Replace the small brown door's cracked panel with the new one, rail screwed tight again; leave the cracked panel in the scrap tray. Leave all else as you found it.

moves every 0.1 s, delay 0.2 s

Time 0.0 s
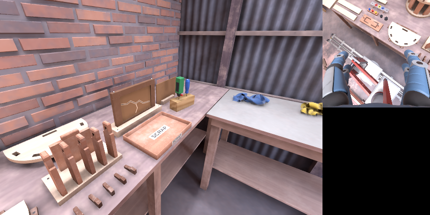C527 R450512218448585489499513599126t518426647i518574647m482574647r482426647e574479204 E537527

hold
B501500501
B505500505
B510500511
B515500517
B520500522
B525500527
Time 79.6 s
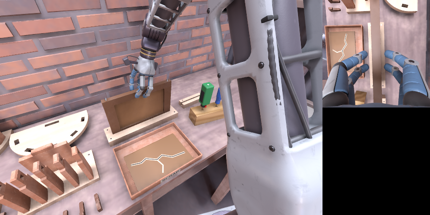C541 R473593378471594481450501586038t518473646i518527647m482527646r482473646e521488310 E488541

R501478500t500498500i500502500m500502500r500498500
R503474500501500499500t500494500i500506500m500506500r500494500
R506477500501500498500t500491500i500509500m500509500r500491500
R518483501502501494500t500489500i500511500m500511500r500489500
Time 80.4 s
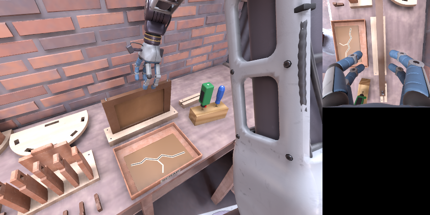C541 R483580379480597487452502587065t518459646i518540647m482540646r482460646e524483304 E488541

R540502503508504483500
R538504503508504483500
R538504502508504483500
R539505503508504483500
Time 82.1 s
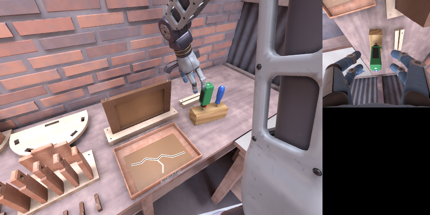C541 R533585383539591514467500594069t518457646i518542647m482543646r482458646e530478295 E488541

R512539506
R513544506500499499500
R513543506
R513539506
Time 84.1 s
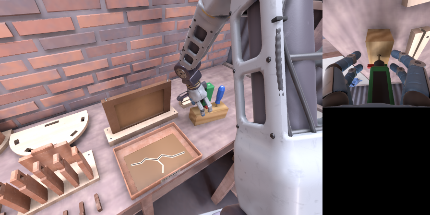C541 R547619386539591514466500594069t518457646i518542647m482542647r482458646e532490316 E488541

R510474504494475505500t500502500i500498500m500498500r500502500
R511483502495470505500t500505500i500495500m500494500r500505500
R507492502496467505500t500509500i500492500m500491500
R504499500497467505500t500505500i500495500m500495500r500505500
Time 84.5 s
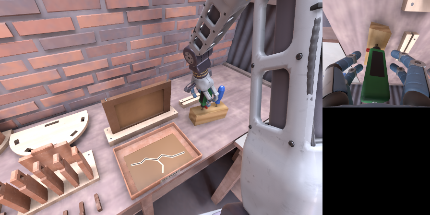C541 R550607388529594518440503580068t518458646i518542647m482542647r482458646e537484307 E488541

R502502500498469504500t500505500i500495500m500495500r500505500
R501503500499480502500t500504500i500496500m500496500r500505500
R501501500499492501500t500501500i500499500m500499500r500501500
Rt500507499i500490498m500489498r500510499
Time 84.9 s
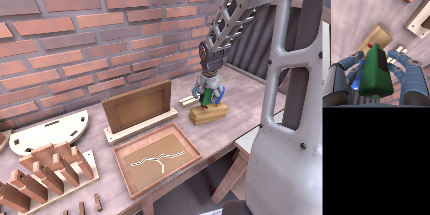C541 R551607388513596524411500546054t518466646i518535647m482534647r482464646e542481303 E488541

R500500500t500501500i500498500m500499500r500501500
Rt500503499i500495499m500495499r500505499
Rt500498501i500503501m500504501r500498501
R500499500500499500500t500503500i500497500m500497500r500503500
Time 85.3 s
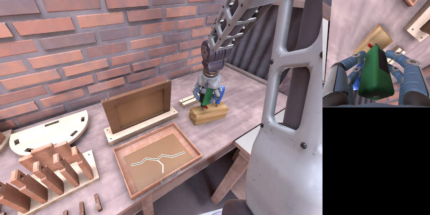C541 R551607388511596524410500543044t518470646i518529646m482529646r482470646e543481303 E488541

R501497500t500504501i500496501m500496501r500504501
R501497500500499500500i500495500m500495500
Rt500505500i500495500m500495500r500505500
Rt500505500i500495500m500494500r500505500
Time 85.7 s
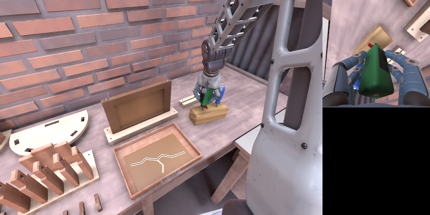C541 R551606388511596524409500542039t518473647i518527647m482527647r482472647e543481303 E488541

Rt500505500i500495500r500505500
Rt500505500i500495500m500495500r500505500
Rt500501500i500499500m500494500r500505500
Rm500499500r500505500
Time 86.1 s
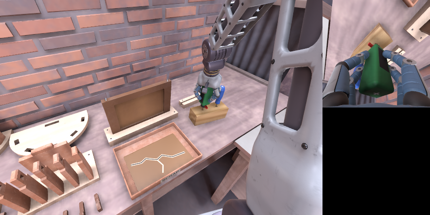C541 R551606388511596524409500542029t518477647i518523647m482521647r482478647e543481303 E488541

Rt500507498i500491497m500492497r500508498
Rt500518493i500476491m500478490r500521491
Rt500522491i500469486m500470485r500528486
R500494500m500471486
R500485500m500473487
R500472500t499521491i500469485m500471486r500528486
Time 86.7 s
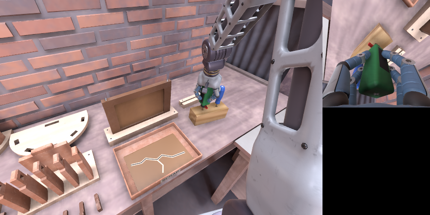C541 R551606388511596524409500542024t519481646i518520646m482518646r482482646e543481303 E488541

R500464500t499523490i500466483m500468484r500531484
R501461500t499526487i500462479m500465480r500535481
R501464500t499527487i500461478m500463479r500536480
R500474500
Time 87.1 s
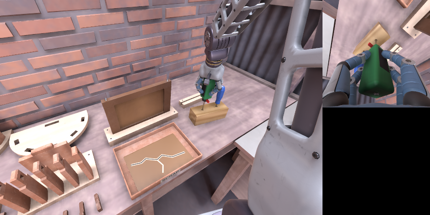C541 R551595388511596524409500542023t519481646i518520646m482517646r482482646e543478297 E488541

R500488500
R500497500
hold
hold
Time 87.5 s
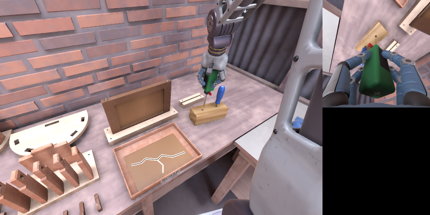C541 R551586389511596524409500542023t519481646i518520646m482517646r482483645e543476291 E488541

R490495497500498500500
R478489494500496500500
R465483491499493500500
R458480489498491500500
R454478488498490500500
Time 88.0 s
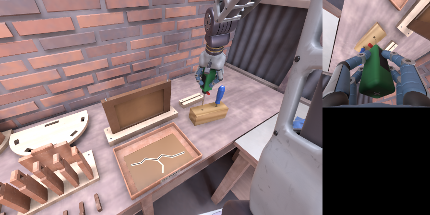C541 R547584387510596525408500539023t519481646i518520646m482517646r482483645e541475289 E488541

R453477487499488500500
R452478487499487501500
R451477487498486501500
R451478488498486500500
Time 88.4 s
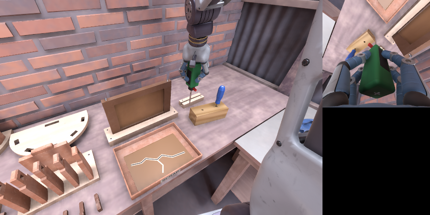C541 R528575382507597524403501525023t519481646i518520646m482517646r482483645e537473282 E488541

R451477487498485500500
R452478487499484501500
R452478487499484501500
R451478488499485501500
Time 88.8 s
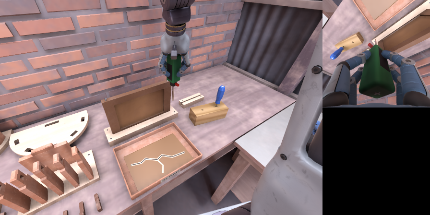C541 R507566377502597522400502504023t519481646i518520646m482517646r482483645e534472277 E488541

R451479488499485501500
R451479487499485501500
R451479487499485501500
R451480487500486501500i501461477m501464479r501535480
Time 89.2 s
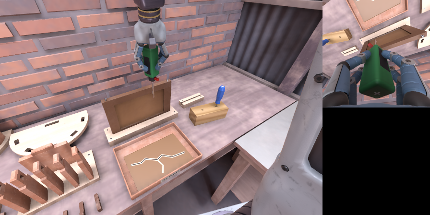C541 R486557371497598521402501482023t519481646i518520646m482517646r482483645e531472275 E488541

R451481487500487501500
R450481487500488501500
R451483487500489501500
R457487488501491501500
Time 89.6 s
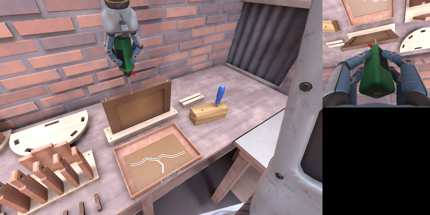C541 R465549365492598520408500462023t519481646i518520646m482517646r482483645e525473276 E488541

R464493491501493501500i501460477m501464479r501535481
R477502495500495501500
R489508497
R497507499
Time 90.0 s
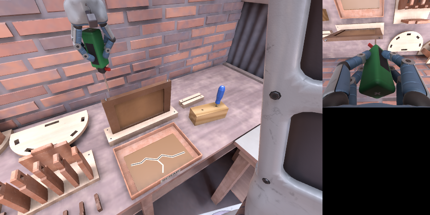C541 R446544360488598519414500450023t519481646i518520646m482517646r482483645e519475279 E488541

Ri501460477m501464480r501535481
hold
hold
R502502499i501460477m501464480r501535481
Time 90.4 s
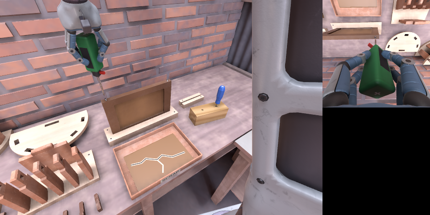C541 R443546359487597518415499448023t519481646i518520646m482517646r482483645e517475279 E488541

R503505497i501460477m501464480r501535481
R502505497i501460477m501464480r501535481
R501504499i501460477m501464480r501535481
R500504500i501460477m501464480r501535481
R500504500i501460477m501464480r501535481
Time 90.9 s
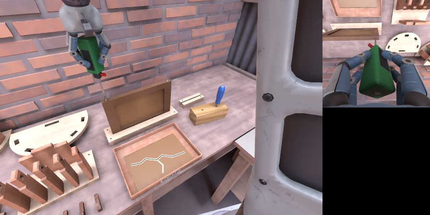C541 R444548359487597518415499448023t519481646i518520646m482517646r482483645e518475279 E488541

R500505500i501460477m501464480r501535481
R500505500i501460476m501464479r501535481
R500507500i501460476m501464479r501535481
R500509500i501460477m502464480r502534481
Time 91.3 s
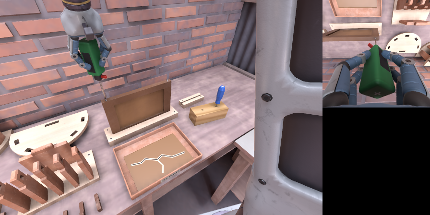C541 R444550359487597519415499448023t519481646i518520646m482517646r482483645e518475279 E488541

Ri501460477m502464480r502535481
Ri502461477m502464480r502534481
Ri502461478m502464480r502534482
Ri502461478m502464480r502534482
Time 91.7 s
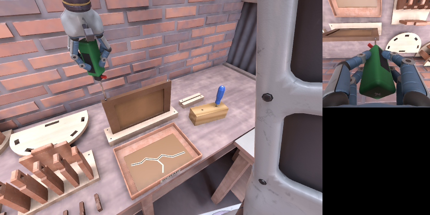C541 R444550359487597519415498448022t519482646i518520646m482517646r482483645e518475279 E488541

Ri502461478m502464480r502534482
Ri502461478m502464480r502534482
Ri502461477m502464480r502534482
Ri502461477m502464480r502534482
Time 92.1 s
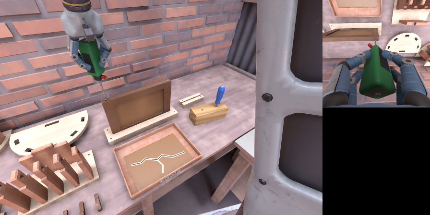C541 R444550359487597519415499448022t519482646i518520646m482517646r482483645e518475279 E488541

R500503501i502461477m502464480r502534482
R500498501i502461477m502464480r502534482
R500492501499500500500i502461477m502464480r502534482
R500487501i502460477m502464480r502534482
